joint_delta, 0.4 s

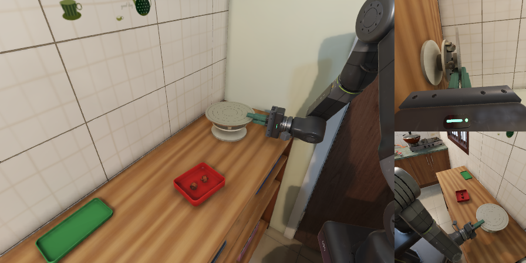R joints 76 52 96 114 76 -61, 398 -447 91, 97 -25 1, -1 0 100, 5. Torso joints 409. Base. Camera 426 297 520, 20 -80 -57, -97 -22 -3

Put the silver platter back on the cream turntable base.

R501515497504510488495 B500500500
